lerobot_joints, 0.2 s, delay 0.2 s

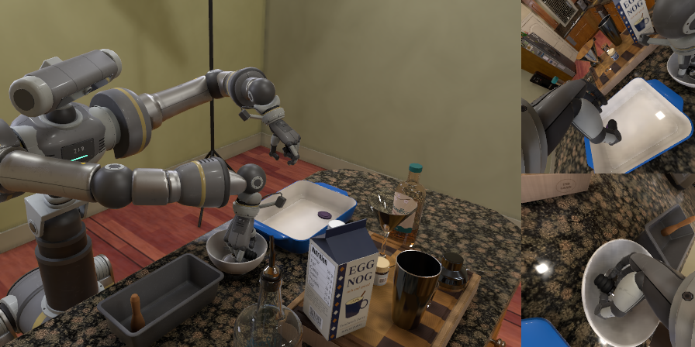R joints 107 -19 -98 46 -95 98 -39, 620 179 32, -8 33 -94, 21 -91 -34, 20, tips 13 17 91, 14 62 91, 5 37 59, -8 34 52, -18 33 47. L joints -8 100 40 112 87 -66 28, 570 385 202, 0 0 -100, -100 4 0, 19, tips 13 -18 90, 14 -61 92, 5 -37 62, -8 -33 55, -18 -33 50. Torso joints 204. Camera 1203 -535 718, -55 71 -44, 78 62 3
{"right_j1.pos": 107.5, "right_j2.pos": -19.2, "right_j3.pos": -97.9, "right_j4.pos": 45.9, "right_j5.pos": -95.0, "right_j6.pos": 97.7, "right_j7.pos": -38.7, "right_grip.pos": 25, "right_thumb_x.pos": 13.5, "right_thumb_y.pos": 16.9, "right_thumb_z.pos": 90.6, "right_index_x.pos": 13.7, "right_index_y.pos": 61.7, "right_index_z.pos": 91.4, "right_middle_x.pos": 5.2, "right_middle_y.pos": 36.9, "right_middle_z.pos": 58.8, "right_ring_x.pos": -8.2, "right_ring_y.pos": 34.0, "right_ring_z.pos": 52.5, "right_little_x.pos": -18.0, "right_little_y.pos": 33.0, "right_little_z.pos": 47.3, "left_j1.pos": -8.4, "left_j2.pos": 99.9, "left_j3.pos": 40.0, "left_j4.pos": 111.9, "left_j5.pos": 86.6, "left_j6.pos": -66.2, "left_j7.pos": 28.4, "left_grip.pos": 23, "left_thumb_x.pos": 13.5, "left_thumb_y.pos": -17.8, "left_thumb_z.pos": 90.3, "left_index_x.pos": 14.1, "left_index_y.pos": -61.1, "left_index_z.pos": 91.8, "left_middle_x.pos": 5.2, "left_middle_y.pos": -36.7, "left_middle_z.pos": 62.2, "left_ring_x.pos": -8.3, "left_ring_y.pos": -33.3, "left_ring_z.pos": 55.2, "left_little_x.pos": -18.0, "left_little_y.pos": -33.0, "left_little_z.pos": 49.7, "t1.pos": 204.0}

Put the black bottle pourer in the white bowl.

{"right_j1.pos": 112.5, "right_j2.pos": -18.6, "right_j3.pos": -95.0, "right_j4.pos": 46.8, "right_j5.pos": -92.6, "right_j6.pos": 101.8, "right_j7.pos": -39.2, "right_grip.pos": 25, "right_thumb_x.pos": 13.3, "right_thumb_y.pos": 16.8, "right_thumb_z.pos": 90.6, "right_index_x.pos": 13.3, "right_index_y.pos": 61.8, "right_index_z.pos": 91.4, "right_middle_x.pos": 5.2, "right_middle_y.pos": 36.9, "right_middle_z.pos": 62.0, "right_ring_x.pos": -8.2, "right_ring_y.pos": 33.5, "right_ring_z.pos": 54.7, "right_little_x.pos": -18.0, "right_little_y.pos": 32.6, "right_little_z.pos": 48.9, "left_j1.pos": -8.4, "left_j2.pos": 100.0, "left_j3.pos": 40.0, "left_j4.pos": 111.9, "left_j5.pos": 86.6, "left_j6.pos": -66.1, "left_j7.pos": 28.4, "left_grip.pos": 23, "left_thumb_x.pos": 13.7, "left_thumb_y.pos": -17.1, "left_thumb_z.pos": 90.4, "left_index_x.pos": 13.8, "left_index_y.pos": -61.9, "left_index_z.pos": 91.0, "left_middle_x.pos": 5.2, "left_middle_y.pos": -36.9, "left_middle_z.pos": 61.8, "left_ring_x.pos": -8.3, "left_ring_y.pos": -33.3, "left_ring_z.pos": 54.6, "left_little_x.pos": -17.8, "left_little_y.pos": -33.0, "left_little_z.pos": 49.8, "t1.pos": 204.0}
